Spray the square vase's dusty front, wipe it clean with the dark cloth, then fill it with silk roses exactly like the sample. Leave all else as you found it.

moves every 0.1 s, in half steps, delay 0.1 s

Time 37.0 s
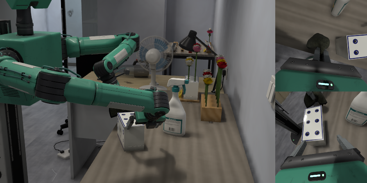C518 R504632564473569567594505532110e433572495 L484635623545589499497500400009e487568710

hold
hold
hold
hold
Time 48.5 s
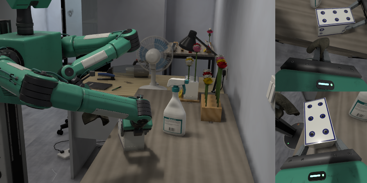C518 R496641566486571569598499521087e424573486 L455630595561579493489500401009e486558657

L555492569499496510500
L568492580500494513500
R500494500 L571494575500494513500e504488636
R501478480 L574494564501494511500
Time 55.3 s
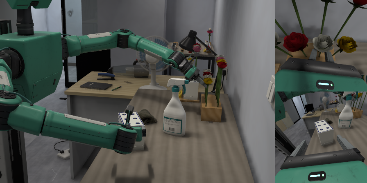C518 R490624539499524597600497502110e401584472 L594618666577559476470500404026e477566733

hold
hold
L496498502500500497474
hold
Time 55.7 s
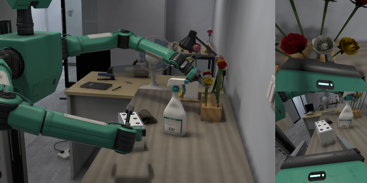C518 R490624539499524597600497502110e401584472 L594618666578558476470500404015e478567733

L497498500500500500500
hold
hold
hold
L497482503500500500508
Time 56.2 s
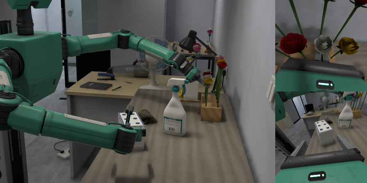C518 R490624539499524597600497502110e401584472 L594619665577558476470500404004e478567733

L497462503
L499432502
L497412500
L485410493500498500508e497462497
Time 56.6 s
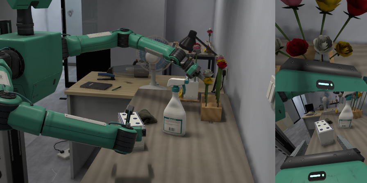C518 R490624539499524597600497502110e401584472 L594608666577558476470500404005e476562734

L469420484e493462502
L446434471e487466510
L427448460500498500500
L417460449
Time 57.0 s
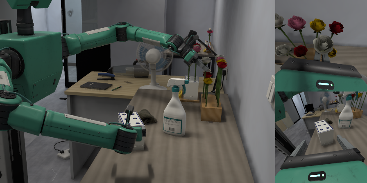C518 R490624539499524597600497502110e401584472 L585592661578558477472500404005e473554737

L417470446500498500500
L414482444
L414492441500498500500e502484491
L415496440
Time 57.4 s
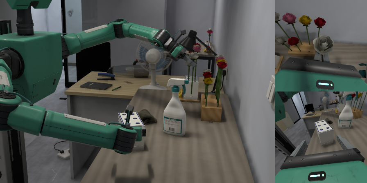C518 R490624539499524597600497502110e401584472 L567586649579558478473500404005e471550738

L415494440502498501500
L414496441
L413494438500498500500e515482466
L415494440e516478462
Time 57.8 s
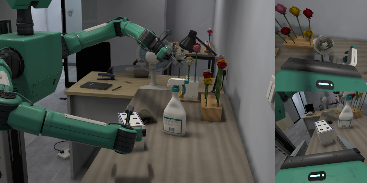C518 R490624539499524597600497502110e401584472 L548586635579558480475501403005e474547733

L414496441500498500500e519480456
L414496441e519480449
L414496441500498500500e520478441
L414496441e519478433
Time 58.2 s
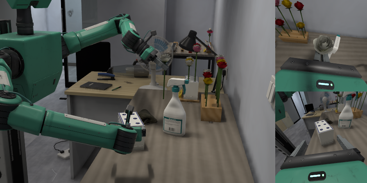C518 R490624539499524597600497502110e401584472 L527585620580557481476500403005e477542723

L415496440500498500500e520478429
L415498440500496500500e520478420
L414500441e516480415
L414504441500498500500e515482411
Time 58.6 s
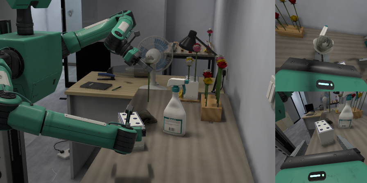C518 R490624539499524597600497502110e401584472 L510585608580557483478500402005e481537706

L415506442500498500500e511484405
L417506441500498500500e507488401
L423508446500498500500e501492405
L450514466
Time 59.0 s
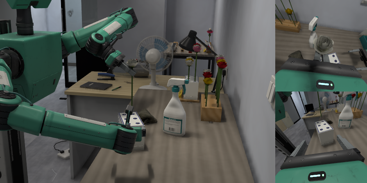C518 R490624539499524597600497502110e401584472 L490587593580557484480500402005e483533684

L479516488
hold
L499502504
hold
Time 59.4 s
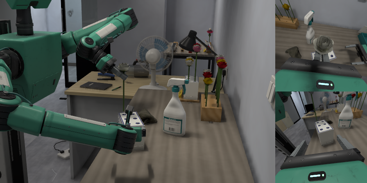C518 R490624539499524597600497502110e401584472 L487589591580557484480500402005e483534681

hold
hold
hold
L499498504
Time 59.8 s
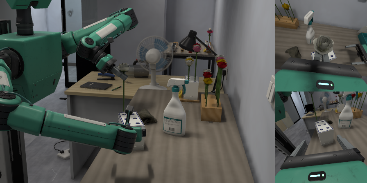C518 R490624539499524597600497502110e401584472 L487589591580557484480500402005e483534680

L499498507
hold
hold
hold
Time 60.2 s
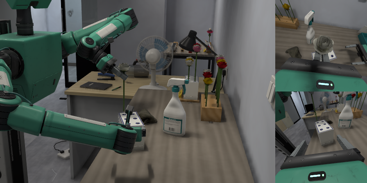C518 R490624539499524597600497502110e401584472 L487589592580557484480500402005e483534681

L501498498
L503500497
L501508498
L499514502
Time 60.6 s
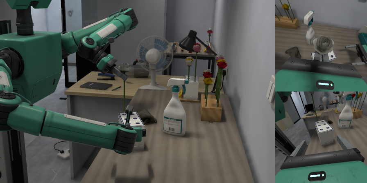C518 R490624539499524597600497502110e401584472 L488590591580557484480500402005e483535680

L499518502
L497524503
L497534503
L497548503
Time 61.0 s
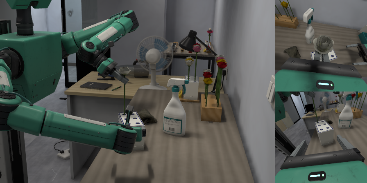C518 R490624539499524597600497502110e401584472 L487595591581557484480500402005e484538679

L503556503e510530488
L500552503e509526486
L496552505e509532486
L495550503e509532486
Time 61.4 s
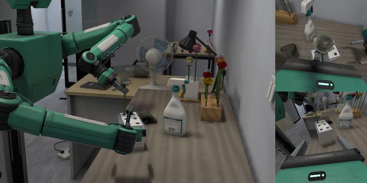C518 R490624539499524597600497502110e401584472 L488610591580557484480500402005e487544676

L497540503
L499528502
L499514502
hold
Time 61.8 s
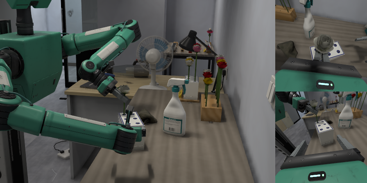C518 R490624539499524597600497502110e401584472 L488615591580557484480500402005e488549674

hold
L497498503500500500521
hold
L499498502
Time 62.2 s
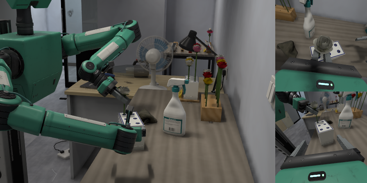C518 R490624539499524597600497502110e401584472 L488615591580557484480501402026e488549674

hold
L497498503
L493494505
L485488506
